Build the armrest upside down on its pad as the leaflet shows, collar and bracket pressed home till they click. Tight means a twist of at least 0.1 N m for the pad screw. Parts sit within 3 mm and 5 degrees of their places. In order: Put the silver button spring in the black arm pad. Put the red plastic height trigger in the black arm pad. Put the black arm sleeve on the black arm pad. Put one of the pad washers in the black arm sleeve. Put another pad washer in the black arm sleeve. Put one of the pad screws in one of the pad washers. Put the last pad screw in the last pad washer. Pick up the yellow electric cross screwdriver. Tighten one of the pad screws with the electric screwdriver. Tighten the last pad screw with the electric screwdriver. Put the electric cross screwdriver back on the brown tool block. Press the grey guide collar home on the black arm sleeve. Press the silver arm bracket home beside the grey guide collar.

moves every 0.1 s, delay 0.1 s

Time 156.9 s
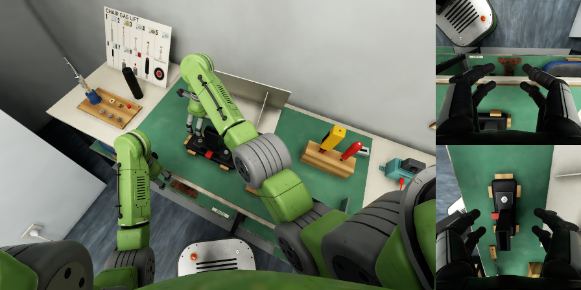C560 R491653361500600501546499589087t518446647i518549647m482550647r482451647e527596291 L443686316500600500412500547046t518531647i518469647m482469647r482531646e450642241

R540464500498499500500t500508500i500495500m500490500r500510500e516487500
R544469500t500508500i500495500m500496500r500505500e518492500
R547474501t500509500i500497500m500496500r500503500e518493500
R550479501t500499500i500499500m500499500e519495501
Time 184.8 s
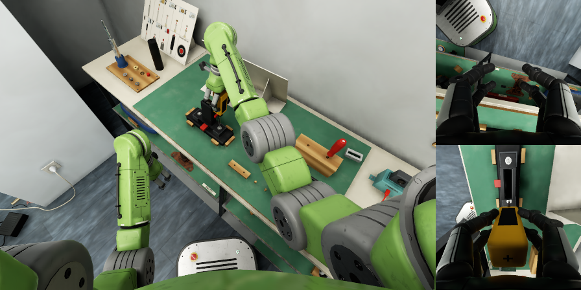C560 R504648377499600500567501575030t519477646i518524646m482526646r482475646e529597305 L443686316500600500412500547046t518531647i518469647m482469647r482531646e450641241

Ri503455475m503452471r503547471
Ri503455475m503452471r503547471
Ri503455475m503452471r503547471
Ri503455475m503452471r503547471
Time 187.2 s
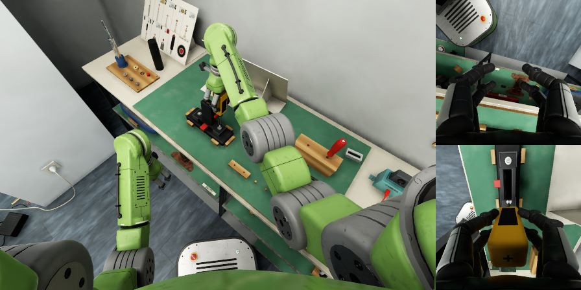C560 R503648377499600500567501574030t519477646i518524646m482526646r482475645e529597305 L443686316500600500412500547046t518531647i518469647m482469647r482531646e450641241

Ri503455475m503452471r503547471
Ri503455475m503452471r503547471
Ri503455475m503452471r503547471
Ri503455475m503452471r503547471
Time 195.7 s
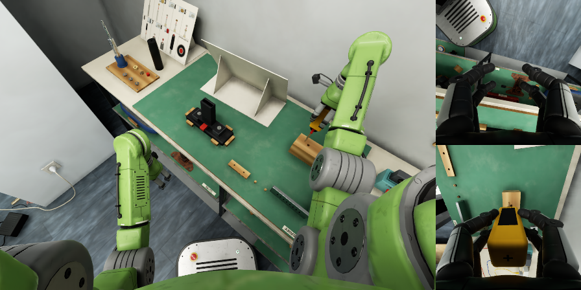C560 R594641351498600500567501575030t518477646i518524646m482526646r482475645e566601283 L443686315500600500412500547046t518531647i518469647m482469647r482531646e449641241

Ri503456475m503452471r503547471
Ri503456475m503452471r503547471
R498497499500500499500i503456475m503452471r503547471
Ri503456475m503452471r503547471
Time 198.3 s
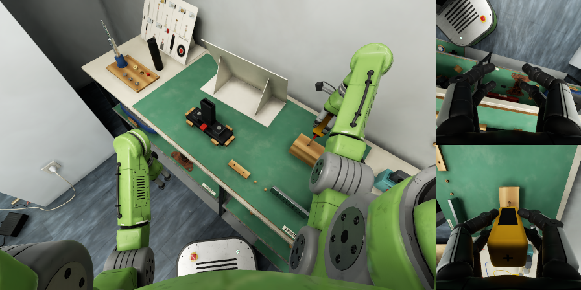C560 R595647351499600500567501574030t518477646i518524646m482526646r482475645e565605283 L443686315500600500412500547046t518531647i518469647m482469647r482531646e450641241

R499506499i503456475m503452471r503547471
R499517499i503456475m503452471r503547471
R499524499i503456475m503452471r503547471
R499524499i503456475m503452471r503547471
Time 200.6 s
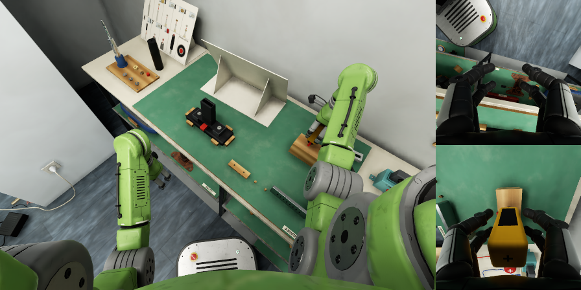C560 R595661351499600500567501574057t518463647i518536647m482538646r482463646e565613282 L443686316500600500412500547046t518531647i518469647m482469647r482531646e450641241

hold
hold
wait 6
R500486499t500502500i500497500m500497500r500502500
R500472499t500506499i500492499m500492499r500508499
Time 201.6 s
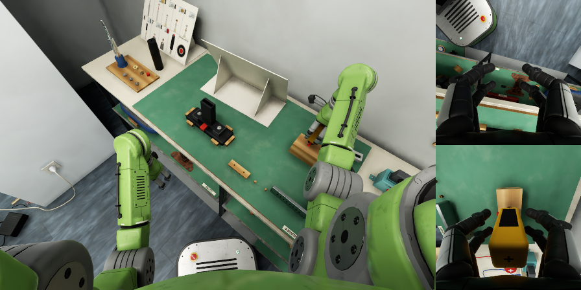C560 R595660351499600500567501574058t518463647i518537647m482537646r482463646e565613281 L443686316500600500412500547046t518531647i518469647m482469647r482531646e450641241

R500465499t500502500i500497500m500497500r500503500
R500464499t500499500i500501500m500501500r500499500
R501466499r500497501
R505470499
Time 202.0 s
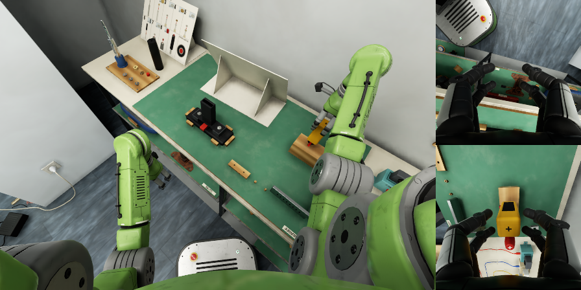C560 R595644351499600500567500574054t518465646i518535646m482535646r482465646e566602283 L443686316500600500412500547046t518531647i518469647m482469647r482531646e450641241

R520480498499498501500
R535490497500497500500
R546499496500497500500e521492507
R550505495500497500500e524494507
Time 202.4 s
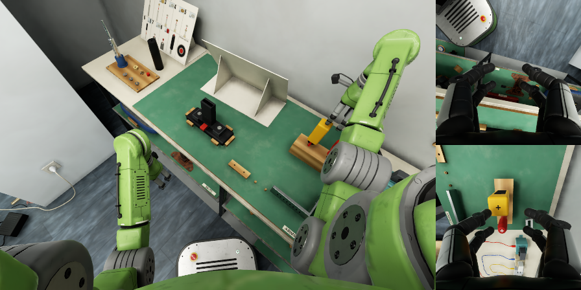C560 R606639350498600500565501576055t518464646i518535646m482535646r482464647e570598285 L443686316500600500412500547046t518531647i518469647m482469647r482531646e450641241

R551510495501497499500
R550515495501496499500
R548518495501496498500
R545522495501496498500
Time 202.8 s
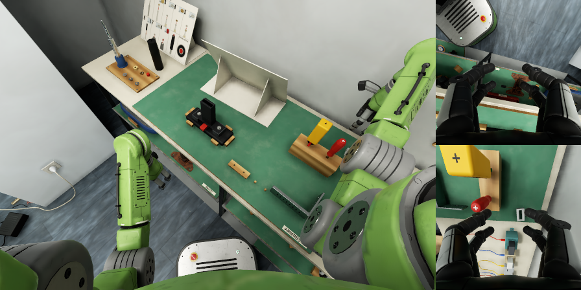C560 R631645348498600499560502580055t518464646i518536646m482536646r482464647e584598289 L443686316500600500412500547046t518531647i518469647m482469647r482531646e449641241

R541529496501497498500
R537535497501497498500
R529540497501496498500
R520543497501496498500
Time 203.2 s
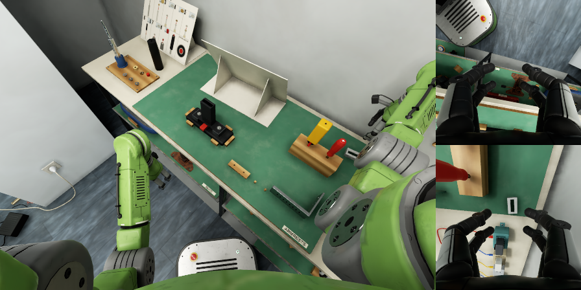C560 R647660347498600499556502583055t518464646i518536646m482536646r482464647e594601292 L442686316500600500412500547046t518531647i518469647m482469647r482531646e449641241

R511537498501497498500
R504526499
R499514499
R498504499501499499500
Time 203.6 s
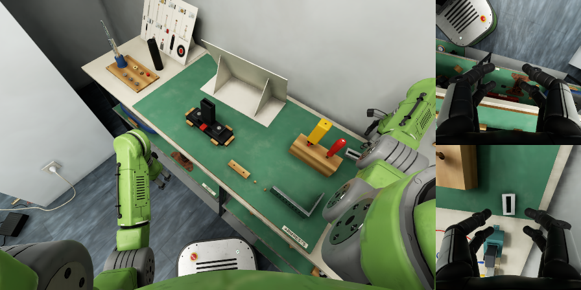C560 R650672346499600499554501584055t518464646i518536646m482536646r482464647e596605292 L442686315500600500412500547046t518531647i518469647m482469647r482531646e449641241

hold
hold
R499500499
R499504499e500507501 L500504499e500504501
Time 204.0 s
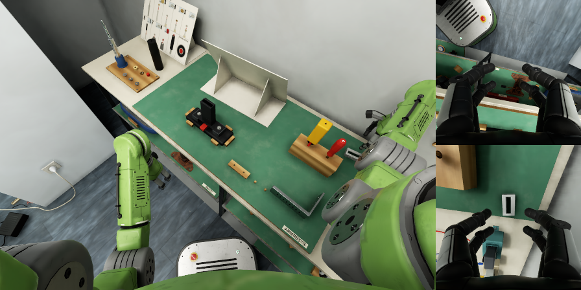C560 R650673346500600500553500585055t518464646i518536646m482536646r482464647e596605292 L442686316500600500412500547046t518531647i518469647m482469647r482531646e449641241

R499512499e500515501 L499513499e500512501
R499519499e500521501 L499521499e500520500
R499523499e500523501 L499525499e500524500
R499525499e500523501 L500526499e500524500
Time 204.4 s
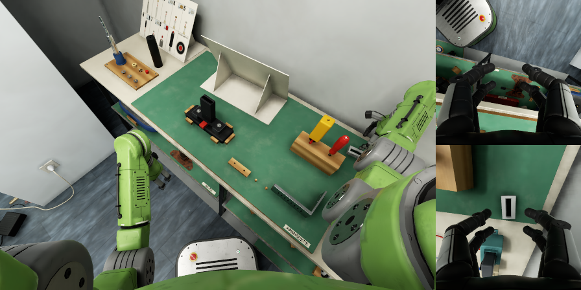C560 R650673346500600500553500585055t518464646i518536646m482536646r482464647e596605292 L442686316500600500412500547046t518531647i518469647m482469647r482531646e449640241

R499523499e500523501 L500523499e500523500
R499517499e500521501 L499518499e500522501
R499510499e500515501 L499511499e500516502
hold
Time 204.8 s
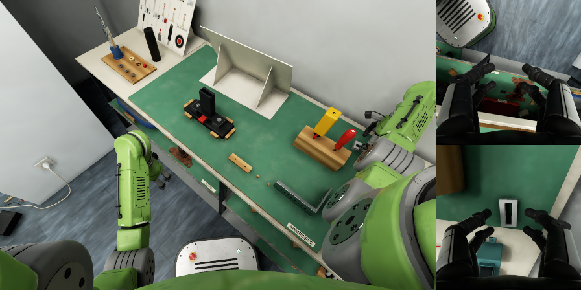C560 R650673346500600500553500585055t518464646i518536646m482536646r482464647e596606292 L442686315500600500412500547046t518531647i518469647m482469647r482531646e449641241

hold
hold
hold
hold
R500510499500501500500
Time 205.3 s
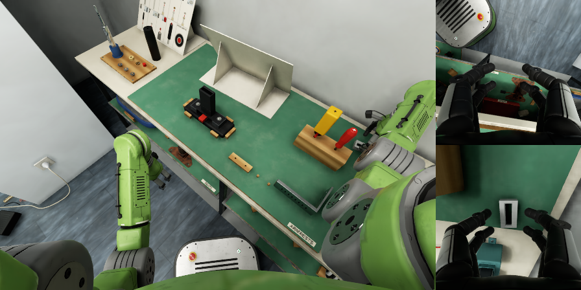C560 R650673346500600500553500585055t518464646i518536646m482536646r482464647e596606292 L443686316500600500412500547046t518531647i518469647m482469647r482531646e449641241

R500520498500502500500
R500520498
R500515499
R499507499
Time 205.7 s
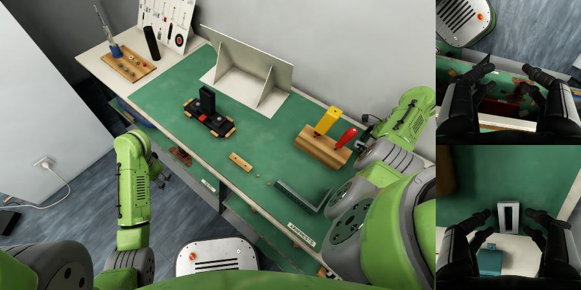C560 R651680346499600500554501584055t518464646i518536646m482536646r482464647e597607292 L442686316500600500412500547046t518531647i518469647m482469647r482531646e449641241

R499502499
hold
hold
Rt500503500i500497500m500498500r500503500
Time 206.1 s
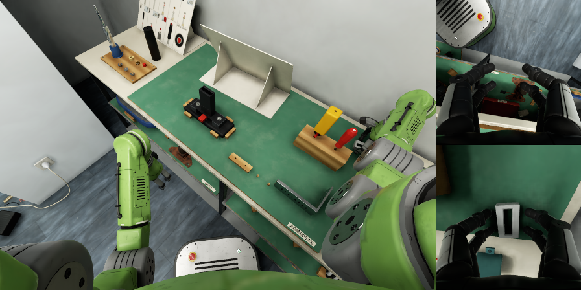C560 R651682346500600500554500584055t518464646i518536646m482536646r482464647e597607293 L442686316500600500412500547046t518531647i518469647m482469647r482531646e449641241

Rt500505500i500495500m500495500r500505500
hold
Rt500505500i500495500m500495500r500505500
Rt500505500i500495500m500496500r500505500
Rt500505500i500495500m500496500r500505500
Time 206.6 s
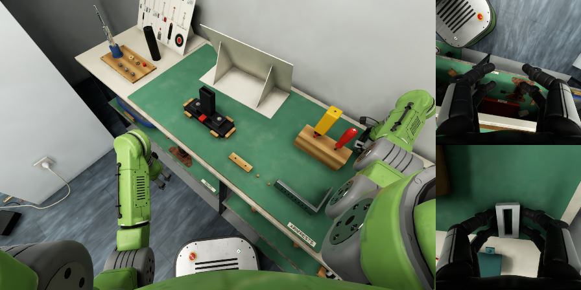C560 R651682346500600500554500584045t518470647i518530646m482531646r482469647e597608293 L442686316500600500412500547046t518531647i518469647m482469647r482531646e449641241

Rt500505500i500495500m500496500r500505500
Rt500505500i500495500m500496500r500505500
Rt500505500i500495500m500496500r500505500
Rt500499500i500501500m500496500r500505500
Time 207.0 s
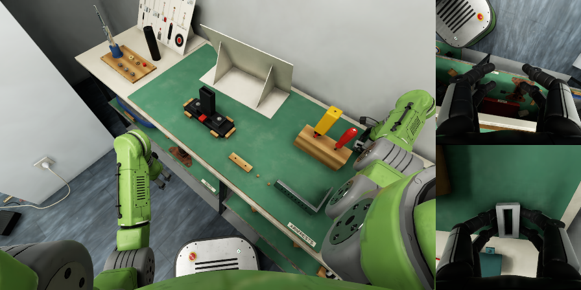C560 R651682346500600500554500584036t518474647i518526647m482527646r482473647e597608293 L443686316500600500412500547046t518531647i518469647m482469647r482531646e449641241

Rt500506498i500491498m500492498r500509498
Rt500520492i500472489m500473490r500528489
Rt500533484i500456476m500458477r500543476
Rt500535482i500452471m500453472r500547471
Rr500546472
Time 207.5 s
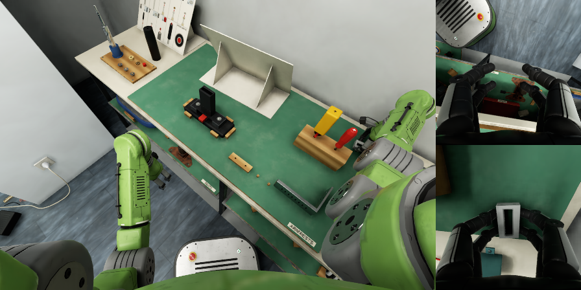C560 R651682346500600500554500584032t518477646i518524646m482524646r482477646e597608293 L442686316500600500412500547046t518531647i518469647m482469647r482531646e449641241

Rm500454473
Rr500545473
hold
hold
R499483499
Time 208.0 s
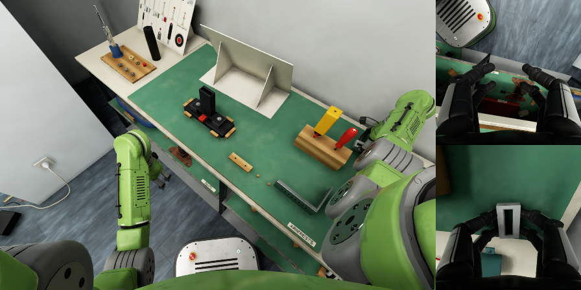C560 R651682346500600500554500584031t518477645i518524646m482524646r482477646e597608292 L442686316500600500412500547046t518531647i518469647m482469647r482531646e449641241

R498465500
R495453502500501499500
R491448505
R486446510500501500500
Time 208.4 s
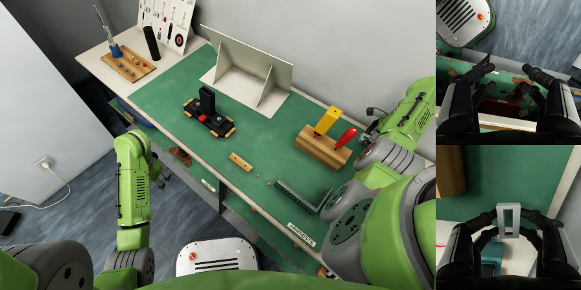C560 R649664348501600500555499584031t518478645i518524646m482524646r482477646e594603292 L442686316500600500412500547046t518531647i518469647m482469647r482531646e449641241

R482448513500502501500
R478452516
R475453518499501501500
R471456519499501501500e490475514
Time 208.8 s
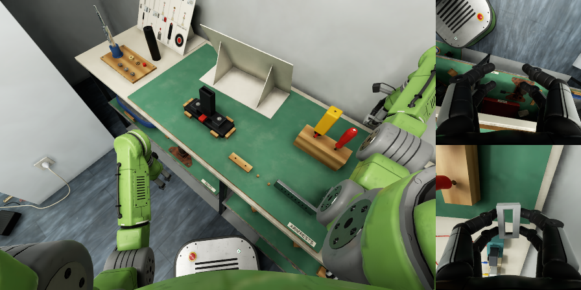C560 R640643355501600500557499583031t518478645i518524646m482524646r482477646e591593296 L442686316500600500412500547046t518531647i518469647m482469647r482531646e449641241

R467458520
R463461521500502500500
R460465521
R459468521
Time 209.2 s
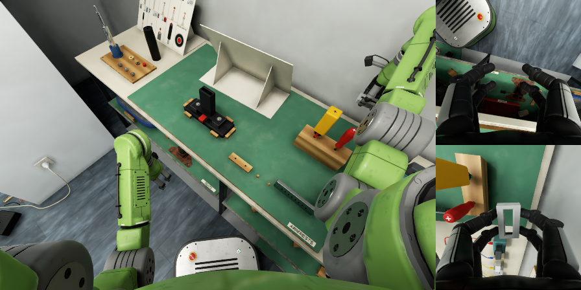C560 R627629363501600500558499581031t518478645i518524646m482524646r482477646e586585300 L443686315500600500412500547046t518531647i518469647m482469647r482531646e449642241

R457471521500501501500e482482514
R455475520500502501500e481487514
R453479519e480489513
R451481518500501500500e478489512
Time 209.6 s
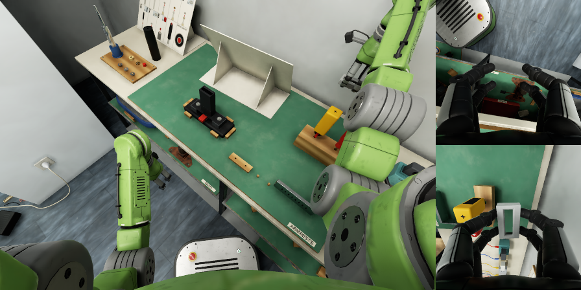C560 R608617373500600500560500580031t518478645i518524646m482524646r482477646e578577305 L443686315500600500412500547046t518531647i518469647m482469647r482531646e450642241

R450485516e477491511
R448487515500501501500e477492511
R447491514500502501500
R447494513
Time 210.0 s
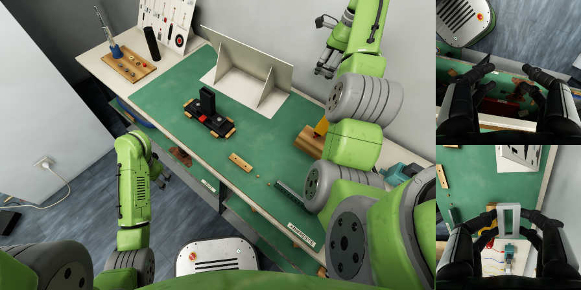C560 R584612382500600500562500579031t518478645i518524646m482524646r482477646e565573310 L443687315500600500412500547046t518531647i518469647m482469647r482531646e450642240

R447496511500501500500e475499509
R446499509e475503508
R446501507500501500500e475502506
R446504505
